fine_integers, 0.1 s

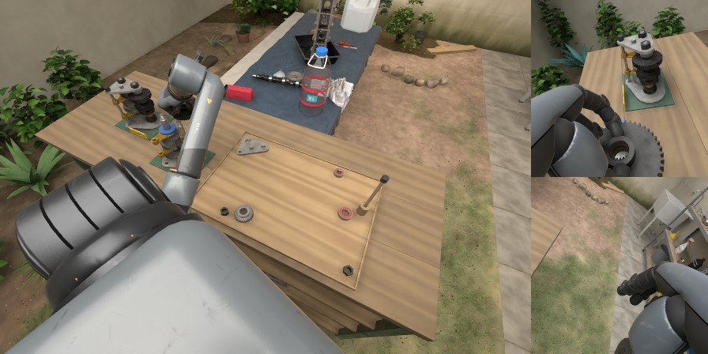R 487 -379 331, 0 0 -100, 100 0 0, 96, tips 17 -13 122, 29 106 123, 6 107 125, -18 107 121. L 377 669 245, 35 17 -92, 55 -84 6, 14, tips 16 -25 108, 26 -66 110, 6 -45 64, -14 -43 57. Base. Head 43 54. Camera 104 51 720, 43 40 -81, 68 -73 0
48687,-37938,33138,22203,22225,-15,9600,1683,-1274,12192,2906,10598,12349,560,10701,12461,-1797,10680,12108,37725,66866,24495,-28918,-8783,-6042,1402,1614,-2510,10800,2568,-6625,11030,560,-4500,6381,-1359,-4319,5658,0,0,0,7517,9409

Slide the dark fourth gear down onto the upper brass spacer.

48644,-38041,33128,22205,22225,1,9600,1682,-1267,12195,2905,10594,12350,560,10697,12462,-1797,10677,12109,35177,67808,24161,-28473,-9619,-5933,0,2206,-5025,9566,2368,-4064,9214,560,-4508,6382,-1345,-4280,5656,2,0,-1,7513,9409
